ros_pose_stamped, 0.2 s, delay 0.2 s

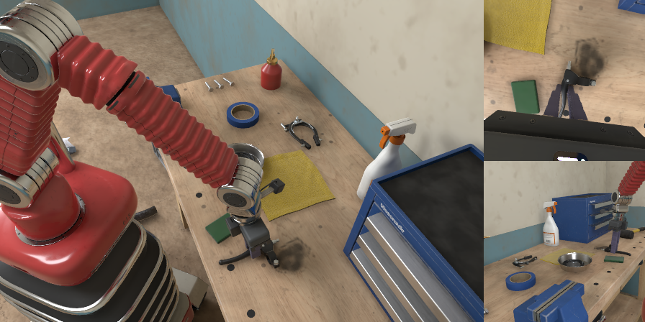R 552 109 18, 8 8 -99, 73 -69 0, 18. Camera 694 -314 825, -25 63 -74, 93 37 0
pose: {position: {x: 0.5522, y: 0.1089, z: 0.0179}, orientation: {x: -0.917, y: -0.396, z: -0.053, w: 0.021}}
gripper: {position: 0.0179}

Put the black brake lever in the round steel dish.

pose: {position: {x: 0.5512, y: 0.1094, z: 0.0367}, orientation: {x: -0.917, y: -0.396, z: -0.053, w: 0.022}}
gripper: {position: 0.0000}
